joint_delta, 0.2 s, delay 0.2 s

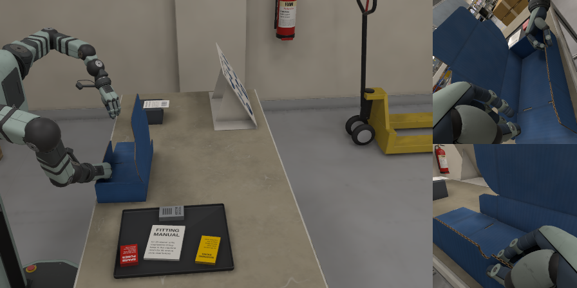R joints 95 32 20 119 -38 18 -44, 380 -29 59, -21 71 -67, 96 29 2, 0, tips 18 36 103, 18 45 104, 7 45 104, -10 40 101. L joints 65 87 108 131 40 -5 -103, 388 228 158, 9 -14 -99, -56 81 -17, 1, tips 13 -37 104, 17 -59 105, 3 -42 106, -10 -43 102. Torso joints 826. Base. Camera 747 -1431 975, 3 86 -50, 100 -4 -1

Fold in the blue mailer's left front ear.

R474502502502474516457500t502535475i499482490m497488493r501497498 L500500500500500499500499t500499500i500506500m500501500r500500500 B500500500
